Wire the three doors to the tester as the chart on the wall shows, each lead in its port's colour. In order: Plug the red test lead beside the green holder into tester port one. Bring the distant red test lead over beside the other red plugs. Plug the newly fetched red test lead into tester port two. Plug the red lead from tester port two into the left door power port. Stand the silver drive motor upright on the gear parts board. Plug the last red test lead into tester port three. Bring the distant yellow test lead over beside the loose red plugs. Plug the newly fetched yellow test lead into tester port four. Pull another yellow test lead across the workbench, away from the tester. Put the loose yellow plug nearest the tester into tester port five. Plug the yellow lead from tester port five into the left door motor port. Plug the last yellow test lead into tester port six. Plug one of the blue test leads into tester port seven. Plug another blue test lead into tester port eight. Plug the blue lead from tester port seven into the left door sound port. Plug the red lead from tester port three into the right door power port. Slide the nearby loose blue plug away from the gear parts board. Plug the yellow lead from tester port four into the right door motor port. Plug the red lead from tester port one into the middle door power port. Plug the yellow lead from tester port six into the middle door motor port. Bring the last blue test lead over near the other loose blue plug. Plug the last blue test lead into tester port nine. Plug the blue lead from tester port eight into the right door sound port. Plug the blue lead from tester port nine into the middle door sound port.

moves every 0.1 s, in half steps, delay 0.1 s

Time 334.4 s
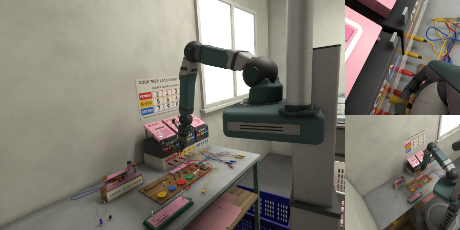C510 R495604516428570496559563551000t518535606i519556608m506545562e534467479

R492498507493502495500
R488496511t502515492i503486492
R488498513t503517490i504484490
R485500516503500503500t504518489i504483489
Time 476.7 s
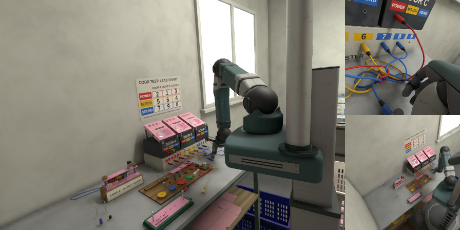C510 R556625533468594509524499597015t517525606i518565607m506543574e570488493

Rt500503500m500500501
Rt501504500
R492506499501502504500t500504498i500495498m500500498
R477514498504506510500t501506498i501493497m500500497
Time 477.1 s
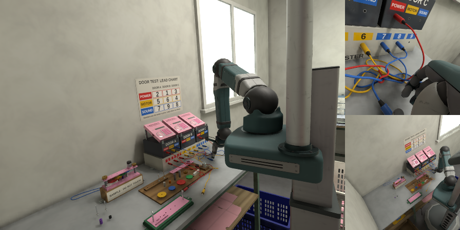C510 R556625533467594509525499597011t517528606i518564607m506544574e570489494

R473526500504506510500t500501500i500499500m499500500
R477534498502504509500i499503501m500500502
R487530498i499504502
R494520500
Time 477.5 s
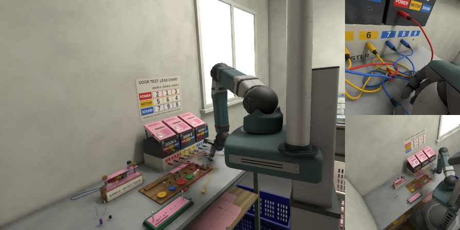C510 R551631532462592512528499596009t517530606i518564607m506544574e567496496

R499510498501500502500
hold
R500504500
Rt500499501i500501500
